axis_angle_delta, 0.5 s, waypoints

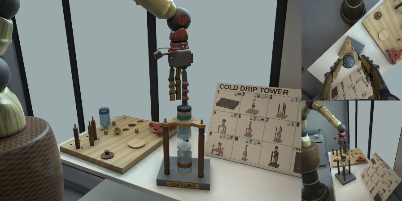R 574 -312 1129, 1 0 -100, 40 92 0, 65. Base. Camera -122 -916 1403, 64 71 -29, 73 -68 -4

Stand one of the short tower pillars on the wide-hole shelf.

position: -5.0 19.1 -2.5; rotation: 0.02 0.03 1.00 11.6; gripper: 4.0
base: 0.0 0.0 0.0
